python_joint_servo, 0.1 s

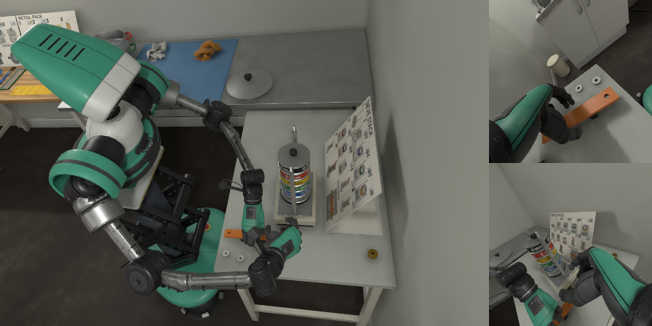R joints 51 34 -17 70 98 -85 0, 567 -185 240, -41 71 -58, 87 49 -1, 29, tips 15 16 125, 16 77 126, 6 43 74, -10 40 66, -21 39 59. L joints 57 12 -69 80 69 -59 -33, 447 -125 43, -1 0 -100, -3 100 0, 47, tips 15 -15 124, 23 -78 126, 6 -78 125, -10 -40 66, -22 -39 60. Torso joints 232. Base. Camera 692 -656 1113, -23 60 -76, 97 18 -16
right.servo_j([0.883, 0.598, -0.301, 1.230, 1.704, -1.478, -0.008])
right.gripper.move(0.029)
right.move_thumb(0.015, 0.016, 0.125)
right.move_index(0.016, 0.077, 0.126)
right.move_middle(0.006, 0.043, 0.074)
right.move_ring(-0.010, 0.040, 0.066)
right.move_little(-0.021, 0.039, 0.059)
left.servo_j([0.999, 0.209, -1.212, 1.401, 1.201, -1.037, -0.577])
left.gripper.move(0.047)
left.move_thumb(0.015, -0.015, 0.124)
left.move_index(0.023, -0.078, 0.126)
left.move_middle(0.006, -0.078, 0.125)
left.move_ring(-0.010, -0.040, 0.066)
left.move_little(-0.022, -0.039, 0.060)
torso.move(0.232)
base.move(0.000, 0.000, 0.000)

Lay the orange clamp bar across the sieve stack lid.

right.move_thumb(0.016, 0.016, 0.125)
right.move_ring(-0.010, 0.040, 0.065)
left.servo_j([0.988, 0.208, -1.215, 1.386, 1.197, -1.021, -0.591])
left.gripper.move(0.039)
left.move_thumb(0.015, -0.020, 0.124)
left.move_index(0.023, -0.074, 0.126)
left.move_middle(0.006, -0.074, 0.125)
left.move_ring(-0.010, -0.040, 0.067)
left.move_little(-0.021, -0.039, 0.059)
